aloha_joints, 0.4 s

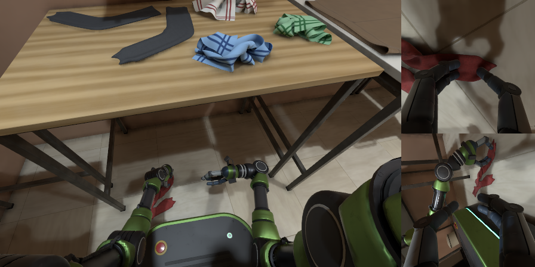R joints 18 -8 87 99 -107 81, 386 -85 263, 4 88 -47, -2 -47 -88, 34, tips 0 -26 145, 12 25 147, -12 25 147. L joints -10 5 61 26 -30 142, 505 124 20, 0 0 -100, 87 -49 0, 30, tips 0 24 146, 12 -22 146, -12 -23 147. Torso joints 47. Base. Head -9 54. Camera 103 -11 1042, 57 -9 -81, -15 -99 0
[-0.169, 0.093, 1.056, 0.451, -0.525, 2.472, 0.23, 0.000, 0.024, 0.146, 0.012, -0.022, 0.146, -0.012, -0.023, 0.147, 0.310, -0.147, 1.516, 1.728, -1.868, 1.415, 0.27, 0.000, -0.026, 0.145, 0.012, 0.025, 0.147, -0.012, 0.025, 0.147, 0.047, 0.000, 0.000, 0.000, -0.152, 0.951]

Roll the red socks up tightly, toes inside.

[-0.168, 0.103, 1.024, 0.469, -0.507, 2.451, 0.23, 0.000, 0.024, 0.145, 0.012, -0.022, 0.146, -0.012, -0.023, 0.146, 0.309, -0.147, 1.516, 1.728, -1.868, 1.416, 0.27, 0.000, -0.026, 0.145, 0.012, 0.025, 0.147, -0.012, 0.025, 0.147, 0.047, 0.000, 0.000, 0.000, -0.152, 0.949]
